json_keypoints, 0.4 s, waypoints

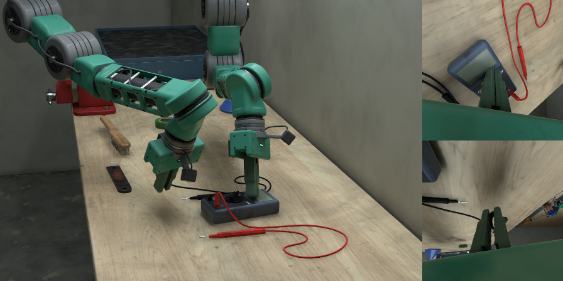R 344 9 40, -43 -19 -88, 44 -90 -2, 8. L 422 189 32, 44 -7 -90, 70 -61 39, 0. Camera 1702 -193 609, -92 21 -32, 22 97 0
{"right": {"points": [395.0, 32.7, 145.7, 337.6, 22.0, 39.9, 350.0, -3.1, 39.4]}, "left": {"points": [369.6, 196.8, 139.3, 429.3, 182.7, 35.7, 415.4, 194.8, 28.0]}}

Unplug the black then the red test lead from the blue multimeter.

{"right": {"points": [400.0, 29.9, 100.0, 328.7, 7.9, 5.5, 337.2, -10.4, 5.5]}, "left": {"points": [363.2, 197.2, 119.1, 419.9, 183.8, 13.7, 405.5, 196.2, 6.3]}}
